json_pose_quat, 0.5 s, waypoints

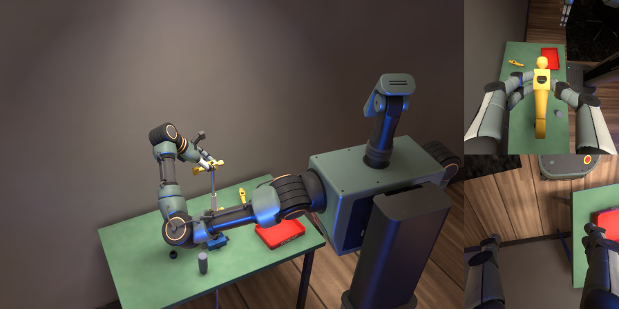R 401 -201 153, 0 0 -100, 0 100 0, 126, tips 0 -75 146, 12 74 147, -12 74 147. L 473 345 431, 9 -66 -75, -99 -13 0, 17, tips 0 17 144, 12 -18 147, -12 -17 146. Base. Camera -681 652 1422, 74 -25 -62, -32 -95 0
{"right": {"position": [0.401, -0.201, 0.153], "rotation": [0.001, 0.000, -1.000, 0.001], "gripper": 0.126, "thumb": [0.000, -0.075, 0.146], "index": [0.012, 0.074, 0.147], "middle": [-0.012, 0.074, 0.147]}, "left": {"position": [0.473, 0.345, 0.431], "rotation": [0.235, 0.701, -0.618, 0.268], "gripper": 0.017, "thumb": [0.000, 0.017, 0.144], "index": [0.012, -0.018, 0.147], "middle": [-0.012, -0.017, 0.146]}, "base": [0.000, 0.000, 0.000]}

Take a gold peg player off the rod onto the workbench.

{"right": {"position": [0.401, -0.201, 0.154]}, "left": {"position": [0.499, 0.414, 0.422], "rotation": [0.209, 0.758, -0.546, 0.289], "gripper": 0.002, "thumb": [0.000, -0.019, 0.122], "index": [0.012, 0.016, 0.130], "middle": [-0.012, 0.012, 0.132]}}
